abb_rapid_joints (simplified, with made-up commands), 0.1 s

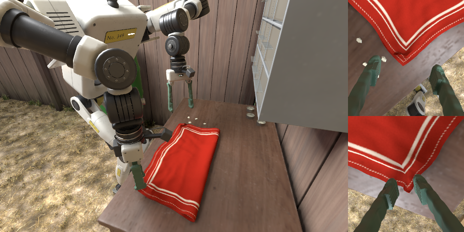R joints -32 130 42 103 -60 10 96, 548 -442 40, 1 0 -100, 68 -74 0, 25. L joints 136 -6 -103 92 -70 8 -37, 515 -84 107, 10 -11 -99, -71 -71 0, 80. Torso joints 382. Camera 812 -693 463, -41 75 -51, 89 46 -3
T_ROB_R: MoveAbsJ [-32.0,129.6,42.3,102.7,-60.0,9.9,95.6], v10, fine, tool0;
T_ROB_R: g_MoveTo 24.9;
T_ROB_L: MoveAbsJ [136.5,-5.6,-102.8,91.5,-70.1,7.6,-36.6], v10, fine, tool0;
T_ROB_L: g_MoveTo 79.6;
Set_torso [382.4];

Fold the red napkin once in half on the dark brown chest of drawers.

T_ROB_R: MoveAbsJ [-33.8,129.7,41.8,102.1,-58.4,9.0,95.0], v150, fine, tool0;
